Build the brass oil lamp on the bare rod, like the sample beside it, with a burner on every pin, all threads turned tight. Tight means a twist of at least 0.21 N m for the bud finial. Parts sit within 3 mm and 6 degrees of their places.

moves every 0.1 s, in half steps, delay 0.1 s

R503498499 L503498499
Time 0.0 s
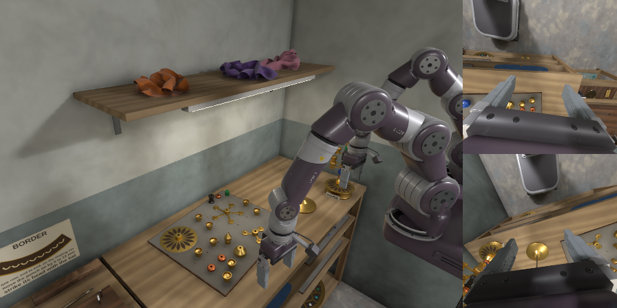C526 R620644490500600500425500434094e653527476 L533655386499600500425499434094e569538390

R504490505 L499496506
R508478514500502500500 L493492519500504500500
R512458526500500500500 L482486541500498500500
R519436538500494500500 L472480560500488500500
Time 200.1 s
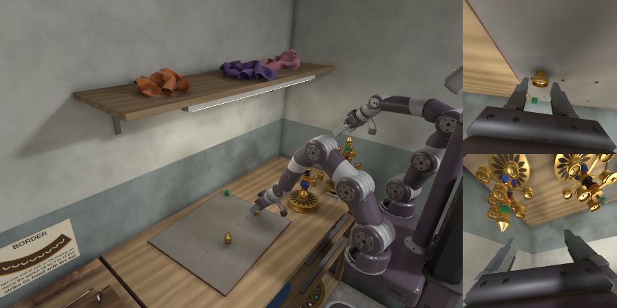C526 R633618562465579551417500444094e691574475 L532701522460579547424500435033e579598467

L501498498500500500466
hold
L500496500
L500478500
L503456499
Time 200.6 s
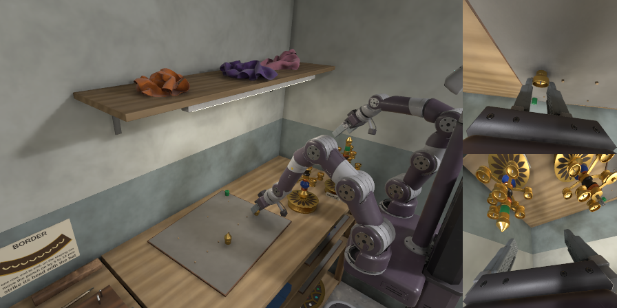C526 R633618562465579551417500444094e691574475 L532700522460579547424500435030e579597466

L511426502500502500500
L521408504500506500500
L537398509500508500500
L552400511500510500500
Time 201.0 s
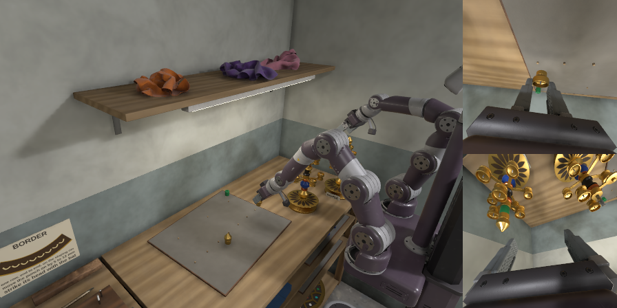C526 R633618562465579551417500444094e691574475 L536683523462579548422500438030e587587459

L566402515500514500500
L574408517500516500500
L580412519500518500500
L585416519500520500500
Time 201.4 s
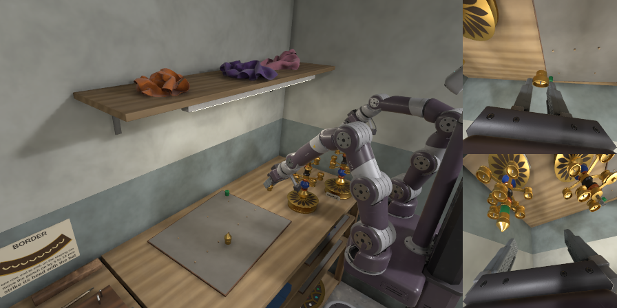C526 R633618562465579551417500444094e691574475 L550664526466579552416500446030e599578449

L589420519501520498500
L592426522499522497500
L597430522498524499500
L599436523500524500500
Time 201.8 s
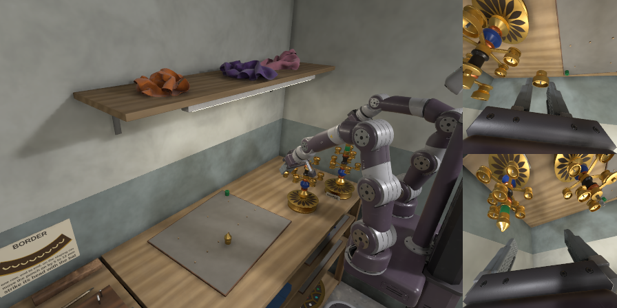C526 R633618562465579551417500444094e691574475 L569649530475579556409499459030e608574441

L601446522501526498500
L598460520501526498500
L579476516501522498500
L556490511501516498500
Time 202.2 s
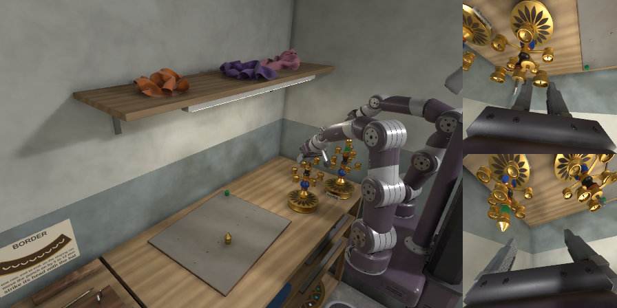C526 R633618562465579551417500444094e691574475 L588640534484579559403499475030e613573436

L531496507
hold
hold
L500500500
hold
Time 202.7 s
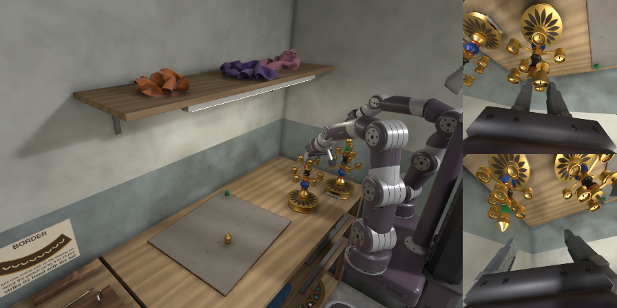C526 R633618562465579551417500444094e691574475 L591640535487579560402500478030e613573436

L500504500
L500506500
L500508500
L501508498
L499510497
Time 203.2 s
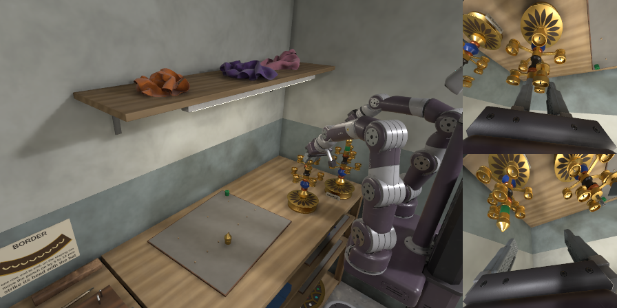C526 R633618562465579551417500444094e691574475 L591642535487579560402500478030e613573437

L499508497
L500510500
L500508500
L501506498
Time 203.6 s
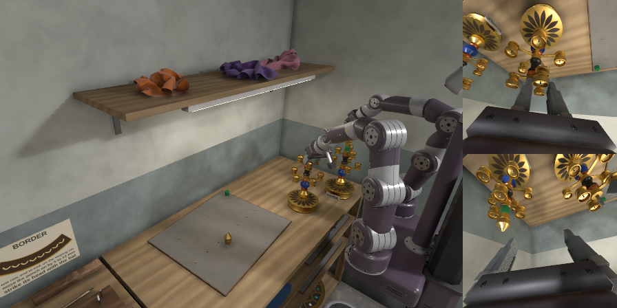C526 R633618562465579551417500444094e691574475 L591644535487579560402500478030e613573438

hold
hold
hold
L500502500498500499510
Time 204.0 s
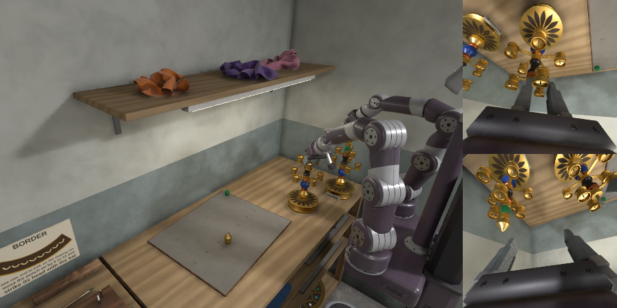C526 R633618562465579551417500444094e691574475 L591644535486578561402500478030e613573438

hold
hold
hold
L499488497
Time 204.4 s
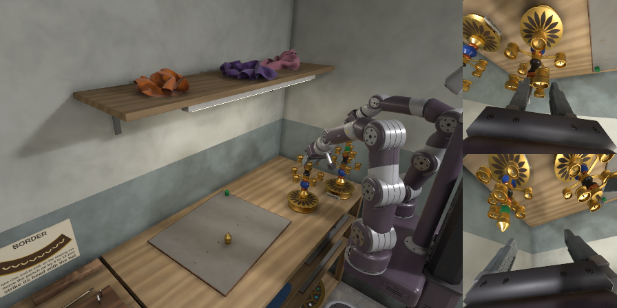C526 R633618562465579551417500444094e691574475 L591644535487579560402500478040e613573438

L497468498
L486458503500498500500
L469460509500492500500
L444480515500488500500
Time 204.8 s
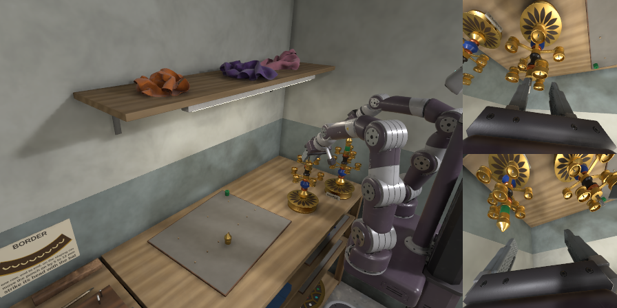C526 R633618562465579551417500444094e691574475 L589637536485579560403500476040e612573437

L419506521502484501500
L403528528503480502500
L396542528503478502500
L397552526503480502500
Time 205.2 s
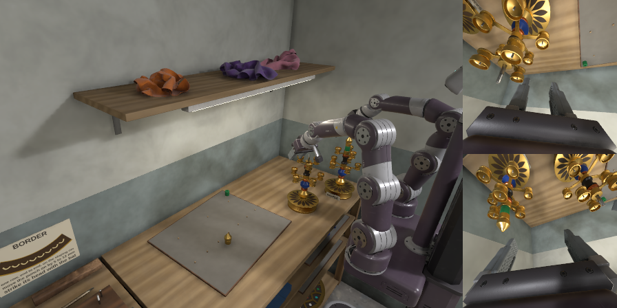C526 R633618562465579551417500444094e691574475 L570642541478578558407500464040e607576447

L400558525503482502500
L403560525503484502500
L404562523502484504500
L406564522504484505500
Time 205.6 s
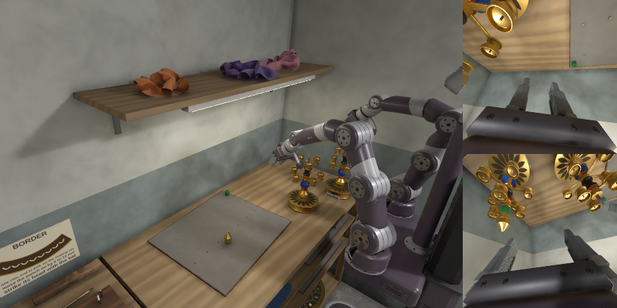C526 R633618562465579551417500444094e691574475 L550654547471577556412500453040e597583459

L406566522505486503500
L408568523503486502500
L408570523502488504500
L408570523504488505500
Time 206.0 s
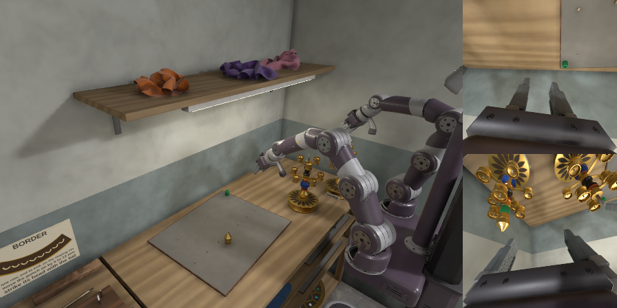C526 R633618562465579551417500444094e691574475 L531668552465576554416500445040e585594469

L409570522505488503500
L412570521503490502500
L412570521502490501500
L414570522501490503500
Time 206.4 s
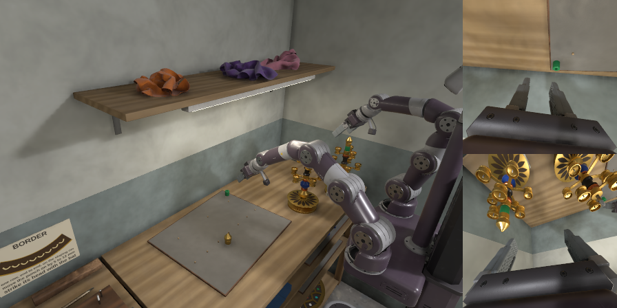C526 R633618562465579551417500444094e691574475 L512683557460575552421500439040e574611477

L418568523502492504500
L430560518503492502500
L449544514
L470524507
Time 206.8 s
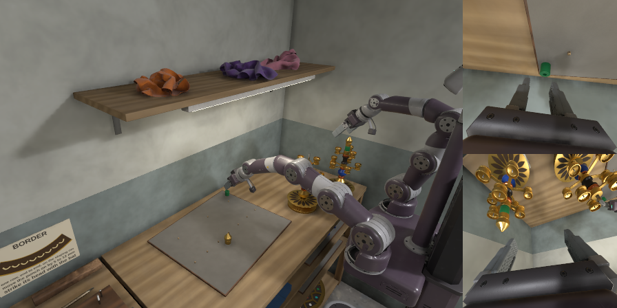C526 R633618562465579551417500444094e691574475 L498695562457575551424501435040e565632482

L487508502501498503500
hold
hold
hold
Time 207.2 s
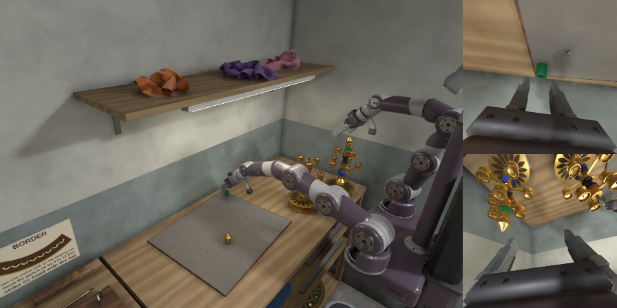C526 R633618562465579551417500444094e691574475 L496696562456574550424500435040e565635482

L502510501500500500497
L502522501
L502524501
L500518500
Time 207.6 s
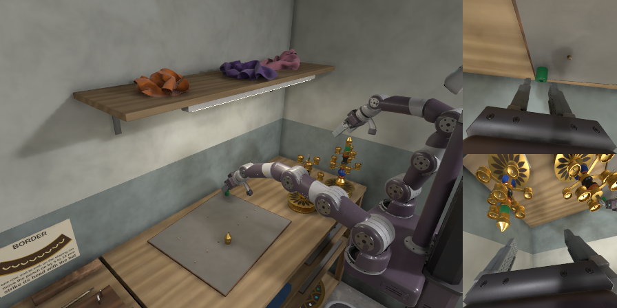C526 R633618562465579551417500444094e691574475 L496700563456575550424500435037e564638483

hold
hold
hold
hold
L501498498500502500463
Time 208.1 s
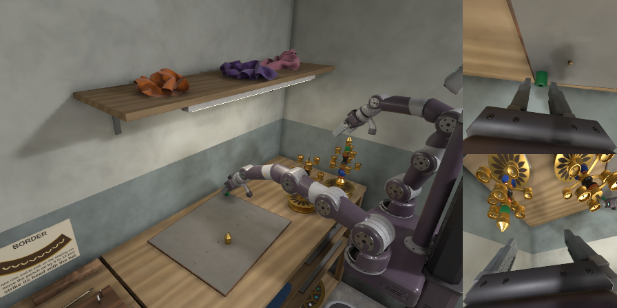C526 R633618562465579551417500444094e691574475 L496701563456575550424500435037e564639483

hold
hold
hold
L501496498
L501478498
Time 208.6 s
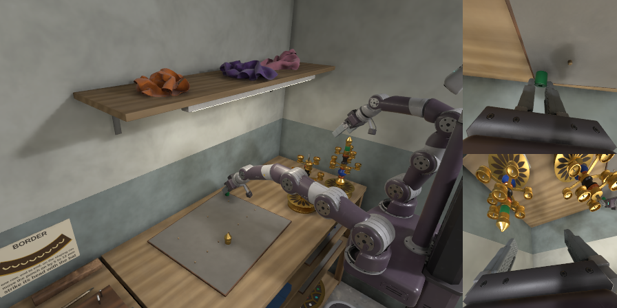C526 R633618562465579551417500444094e691574475 L496701563457575551424500435023e564639483

L504454498
L514432497
L526418495500502500500
L547412492500504500500
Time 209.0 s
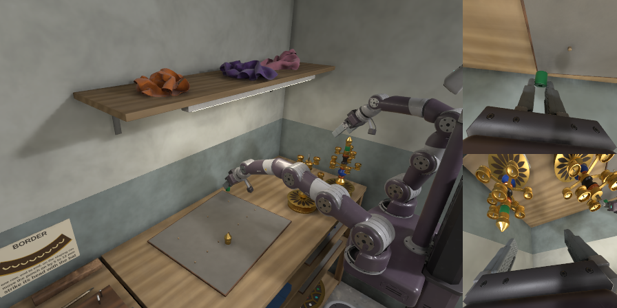C526 R633618562465579551417500444094e691574475 L499690562457574551424500435023e566628481

L567410487500508500500
L583414483500510500500
L590418483498510499500
L593424482498510499500
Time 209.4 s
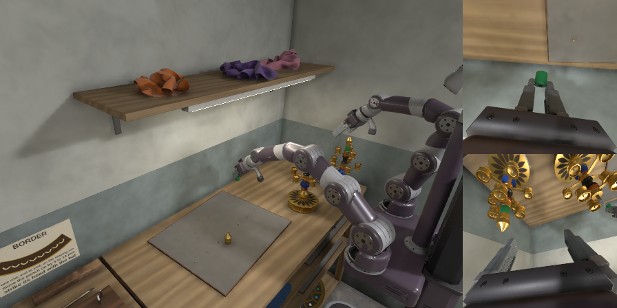C526 R633618562465579551417500444094e691574475 L514672559459574554420500440023e576607476

L595428483498512499500
L598430482501514498500
L598432482501514498500
L600432482498514499500
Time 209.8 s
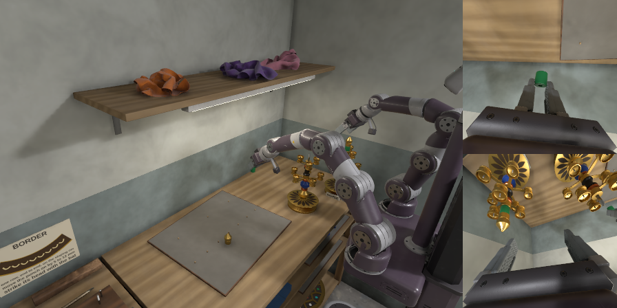C526 R633618562465579551417500444094e691574475 L534658556464574557415500447023e588592467

L600434482498516499500
L602436483498516499500
L602438483498516499500
L605440482500518500500
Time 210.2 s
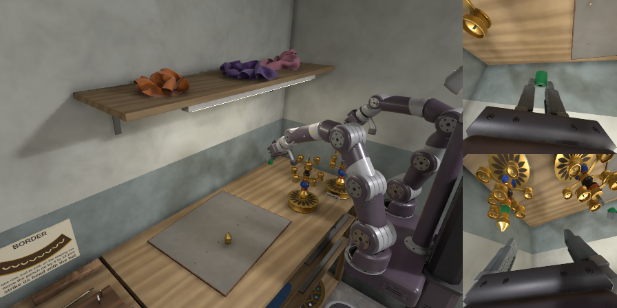C526 R633618562465579551417500444094e691574475 L554645552470574560410500456023e599582458

L606442480501520498500
L606442480499520497500
L606446480498522499500
L607450483500522500500
